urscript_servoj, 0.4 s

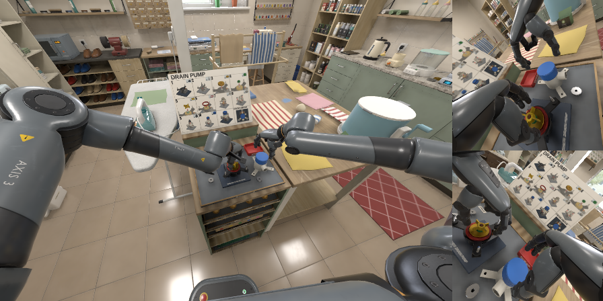R joints 58 83 -74 117 62 -37 35, 587 -233 133, 0 1 -100, 90 44 0, 72, tips 17 3 124, 28 91 125, 6 91 125, -13 40 67. L joints 98 34 -113 103 45 -36 88, 560 -93 102, 0 0 -100, -84 54 0, 52, tips 17 -12 124, 27 -81 125, 6 -81 125, -13 -40 66. Torso joints 703. Base. Head -6 46. Camera 131 -9 619, 70 -8 -71, -11 -99 0
servoj([1.0098, 1.4400, -1.2939, 2.0379, 1.0842, -0.6527, 0.6169]) # right
rq_move(64) # right
set_thumb([0.017, 0.003, 0.124]) # right
set_index([0.028, 0.091, 0.125]) # right
set_middle([0.006, 0.091, 0.125]) # right
set_ring([-0.013, 0.040, 0.067]) # right
servoj([1.7113, 0.5923, -1.9792, 1.7918, 0.7776, -0.6344, 1.5369]) # left
rq_move(116) # left
set_thumb([0.017, -0.012, 0.124]) # left
set_index([0.027, -0.081, 0.125]) # left
set_middle([0.006, -0.081, 0.125]) # left
set_ring([-0.013, -0.040, 0.066]) # left
set_torso([0.703])
set_base([0.000, 0.000, 0.0000])
set_head([-0.1112, 0.7944])

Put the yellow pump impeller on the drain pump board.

set_index([0.028, 0.092, 0.125]) # right
rq_move(194) # left
set_thumb([0.017, -0.027, 0.124]) # left
set_index([0.025, -0.063, 0.125]) # left
set_middle([0.006, -0.064, 0.125]) # left
set_ring([-0.013, -0.040, 0.067]) # left
set_base([0.000, 0.000, 0.0001])
set_head([-0.1131, 0.7935])
